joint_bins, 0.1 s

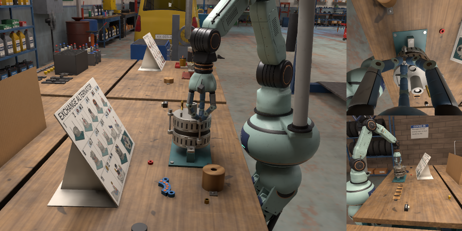R joints -49 17 105 -5 54 87, 306 349 172, 0 0 -100, 81 -58 0, 8, tips 0 -12 146, 10 7 146, -10 5 146. Torso joints 309. Base. Camera 358 1418 536, 4 -95 -32, -100 -5 3

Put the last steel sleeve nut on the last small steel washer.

128 128 128 127 128 169 0 128 128 128 128 128 128 128 128 128 128 128 128 128
